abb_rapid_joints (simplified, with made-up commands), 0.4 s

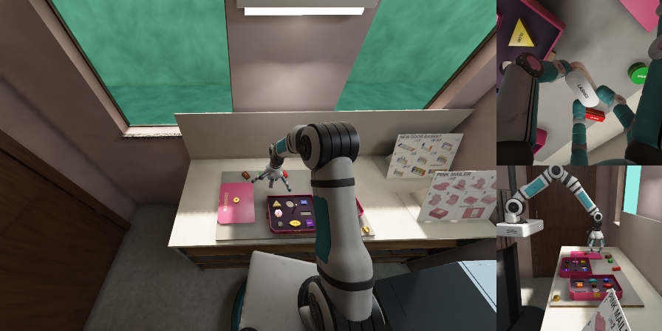R joints -18 44 97 1 39 21, 594 177 133, 0 1 -100, 100 -7 0, 45, tips 0 -30 147, 106 -34 135, 18 24 147, -19 25 147, -104 -34 136. Torso joints 738. Base. Camera 19 204 921, 64 13 -76, 20 -98 0
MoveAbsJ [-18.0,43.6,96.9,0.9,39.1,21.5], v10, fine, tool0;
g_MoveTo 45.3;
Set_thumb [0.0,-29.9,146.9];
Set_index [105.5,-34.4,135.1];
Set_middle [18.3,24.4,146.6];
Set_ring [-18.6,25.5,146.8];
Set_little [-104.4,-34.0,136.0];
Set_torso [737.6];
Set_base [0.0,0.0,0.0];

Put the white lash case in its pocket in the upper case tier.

MoveAbsJ [-9.5,38.3,104.1,0.4,37.7,52.7], v300, fine, tool0;
g_MoveTo 30.4;
Set_thumb [0.0,-26.4,145.6];
Set_index [103.2,-33.3,136.4];
Set_middle [16.9,23.4,145.9];
Set_ring [-16.8,22.4,145.5];
Set_little [-103.7,-33.9,136.5];
Set_base [0.0,-0.2,0.0];
